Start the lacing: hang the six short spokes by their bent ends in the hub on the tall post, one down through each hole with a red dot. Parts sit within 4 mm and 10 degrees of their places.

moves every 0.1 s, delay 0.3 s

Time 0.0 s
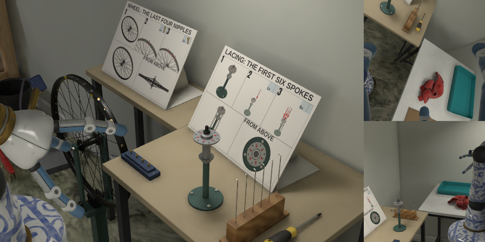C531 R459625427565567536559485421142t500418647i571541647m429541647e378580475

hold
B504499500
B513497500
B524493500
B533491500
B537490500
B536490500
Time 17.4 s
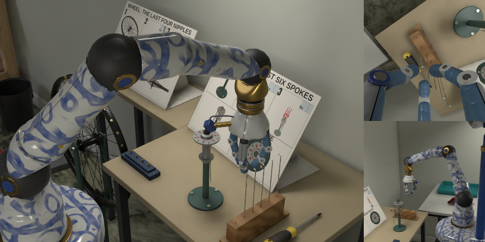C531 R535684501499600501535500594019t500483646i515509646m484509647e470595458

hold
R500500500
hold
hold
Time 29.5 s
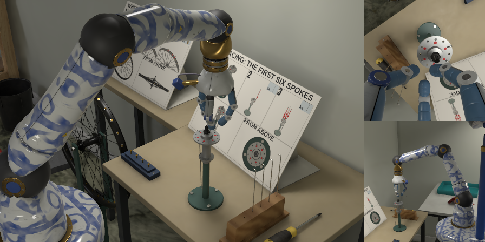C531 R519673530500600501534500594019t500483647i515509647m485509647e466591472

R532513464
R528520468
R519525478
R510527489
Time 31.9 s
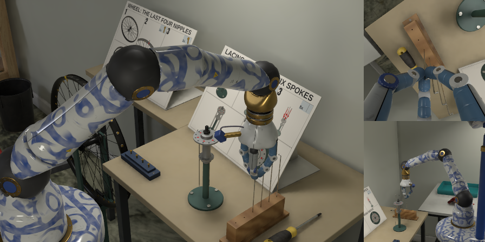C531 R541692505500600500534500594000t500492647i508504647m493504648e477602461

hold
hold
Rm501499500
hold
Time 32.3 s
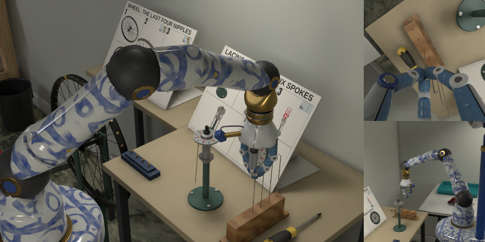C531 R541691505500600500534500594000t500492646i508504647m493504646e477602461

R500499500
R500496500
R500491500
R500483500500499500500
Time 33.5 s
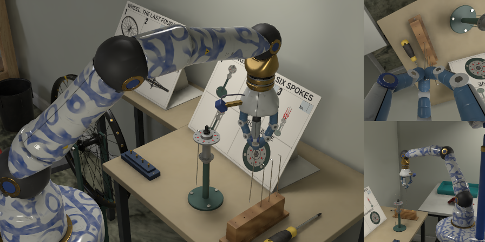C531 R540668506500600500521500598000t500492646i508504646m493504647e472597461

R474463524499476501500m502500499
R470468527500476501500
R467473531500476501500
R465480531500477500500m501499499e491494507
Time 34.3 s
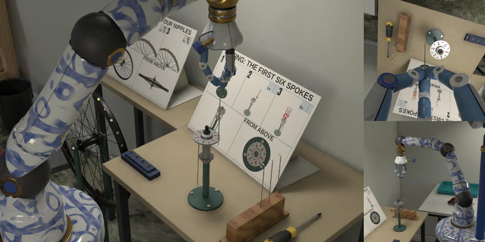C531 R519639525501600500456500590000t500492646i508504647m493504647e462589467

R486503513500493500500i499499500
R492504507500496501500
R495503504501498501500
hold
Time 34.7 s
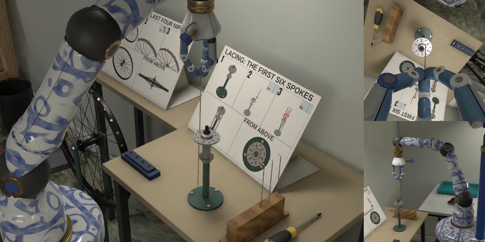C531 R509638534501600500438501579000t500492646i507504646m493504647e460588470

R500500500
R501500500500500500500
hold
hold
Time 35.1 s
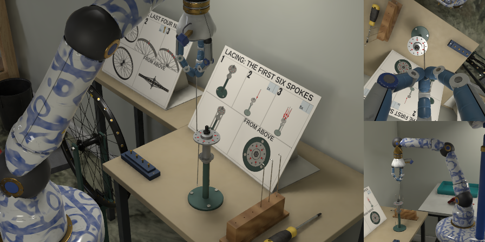C531 R507639536500600500436500577000t500492646i508504647m493504647e459588471

R499501499
Ri498499499
R499502499
R499503499
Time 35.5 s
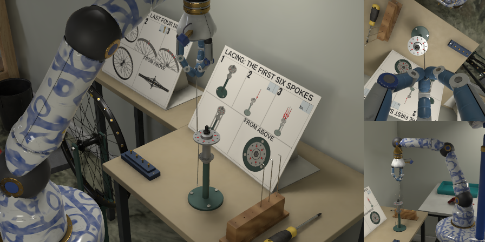C531 R507639536500600500436500577000t500492646i508504647m493504647e460588471

R499503499
R499503500
R499502500
hold
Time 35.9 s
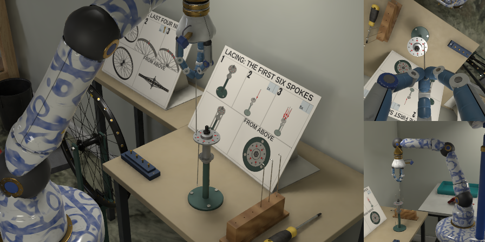C531 R506640536500600500436500577000t500492646i508504647m493504647e459587470

hold
hold
R500501500
R499502500
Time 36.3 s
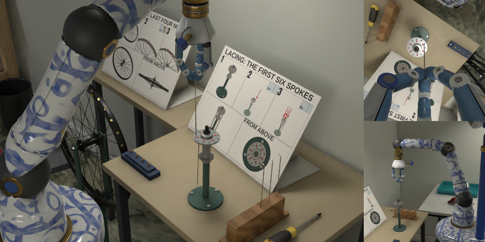C531 R506641536500600500436500577000t500492646i508504647m493504647e459587470

R499504500
R500505500
hold
hold
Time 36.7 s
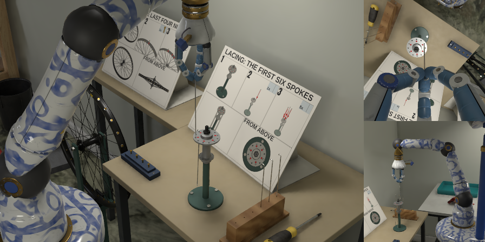C531 R506642536500600500436500577000t500492646i508504647m493504647e459587470

hold
R500514500
R500529500
R500542500
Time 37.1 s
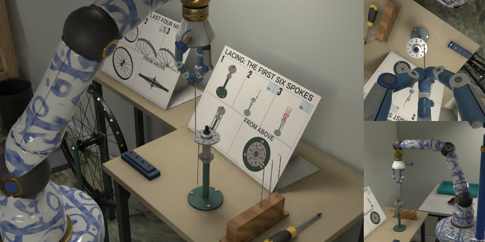C531 R506643536500600500436500577000t500492646i508504647m493504647e459587470

R500548500500499500500e510506495
R500551499e513508495
R500550499e513508497
R499544500e512508500
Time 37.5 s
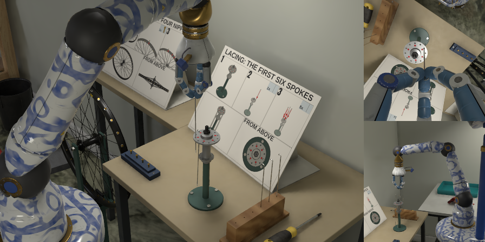C531 R506656536500600500436500577000t500492646i508504647m493504647e460588469

R499536500
R500526500
R500517500
R500509500500499499500
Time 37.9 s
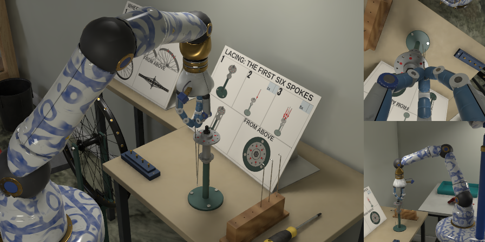C531 R506675535499600500436500576000t500492646i508504647m493504647e466592468

hold
hold
R500499500
hold
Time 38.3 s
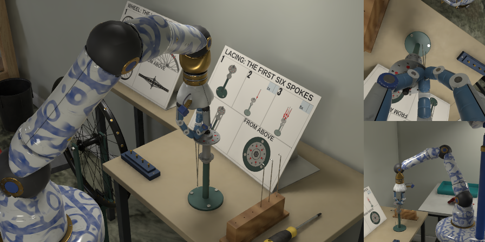C531 R506683535500600500435500576000t500492646i508504647m493504647e468593468

hold
R500499500
hold
hold
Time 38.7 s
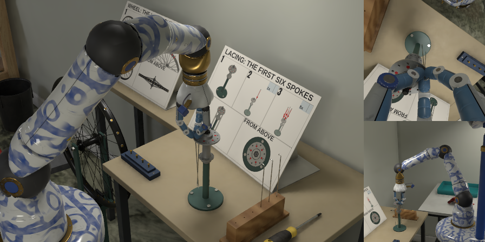C531 R506683535500600500435500576000t500492646i508504647m493504647e468593468

hold
Ri499500500m501500500
Rt500499500i499500500m501500500
Ri501500500m499500500
Rt500498500i502501500m498501500
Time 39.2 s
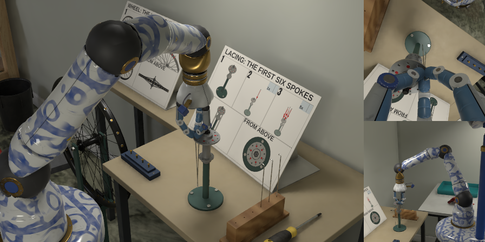C531 R506683535500600500435500576000t500492646i508504647m493504647e468593468

Rt500498500i503501500m497501500
Rt500496500i504502500m496502500
Rt500493500i506504500m493504500
hold
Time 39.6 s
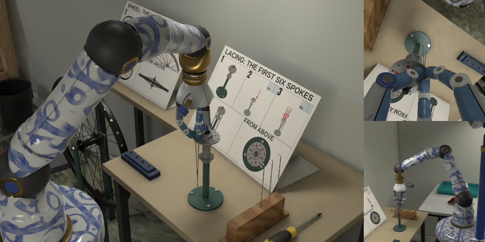C531 R506683535500600500435500576003t500490646i509505647m492504647e468593468

Rt500496500m496503500
hold
R500493500
R500482500
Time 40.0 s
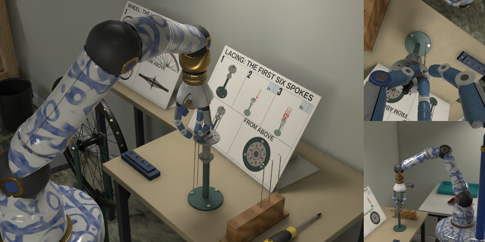C531 R506683535500600500435500576017t500484646i514508647m486508647e468593468

R507475496500498500500
R518474489500494500500
R530483481500486500500
R539495476500475500500
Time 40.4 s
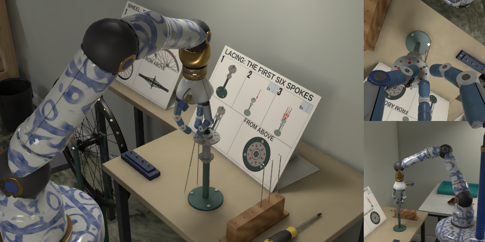C531 R506678535501600500435500576019t500483646i515509647m485509647e467592468

R544503473499467500500e526523482
R544507472499464500500
R543508473500463500500
R544509472500463499500
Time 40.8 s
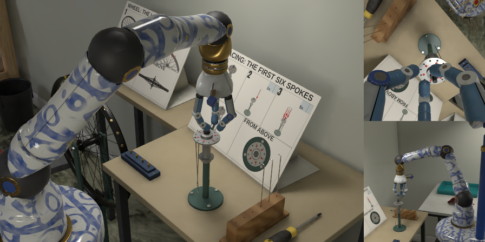C531 R519672527500600500417500555019t500483646i515509647m485509647e470595464

R541513475499466499500
R535520478499472499500
R524526485500482499500
R512529492500492498500
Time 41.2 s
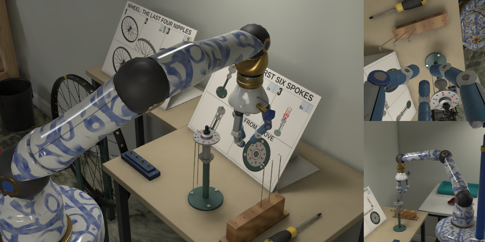C531 R538676515499600500400499505019t500483646i515509647m485509647e481606457

R504526498e506511495
R501519500
R500511500500500500500
R500505500
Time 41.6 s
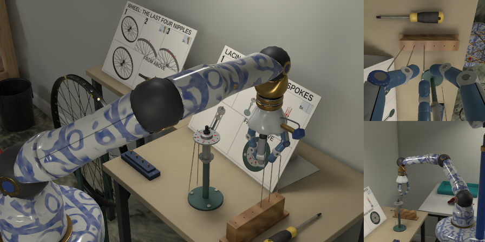C531 R546687510500600500401500483019t500483646i515509647m485509647e487615455

hold
hold
hold
hold
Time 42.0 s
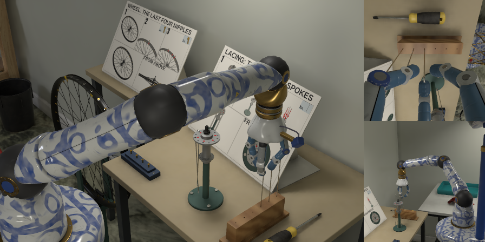C531 R547691510500600500401500483019t500483646i515509647m485509647e488617454

R500500499t500502500i497498499m502499500
R500500498t500505500i495497499m505497500
R500500498i495497500
Rt500505500i496498500m505497500
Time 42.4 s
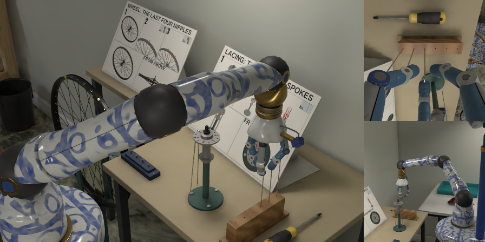C531 R547691510500600500401500483019t500483646i515509647m485509647e488617454

Rt500504500i496498500m505497500
Rt500504500i495497500m505497500
Rt500505500m505497500
Rt500505500i495497499m504498499
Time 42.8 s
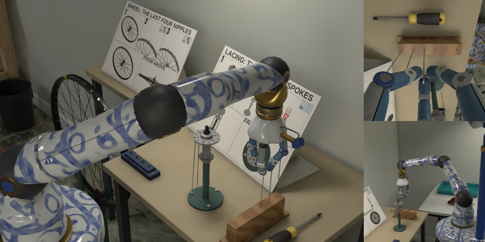C531 R547691509500600500401500483007t500489646i510506647m490506647e488617454

Rt500501499i498499498m503499498
Rm502499498
hold
Rm501499499
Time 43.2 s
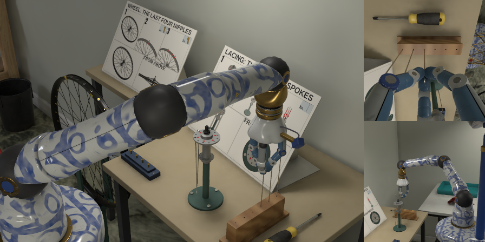C531 R547691509500600500401500483000t500492647i507504648m493504648e488617454

hold
hold
R500496500
R500492500
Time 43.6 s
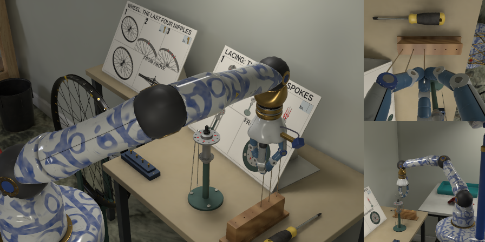C531 R547691509500600500401500483000t500491646i507504646m493504647e488617454

R500485500500501500500
R500478500500503500500
R500469500500508500500i499498500
R499462500500514500500
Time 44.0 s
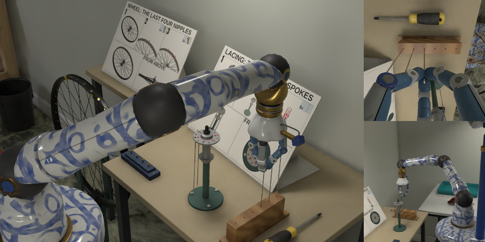C531 R547689509500600500401500483000t500491646i507504646m493504647e488617454

R498456502500521500500
R496454504500528500500i498499499
R493454507500536500500e489484514
R489456510500542501500
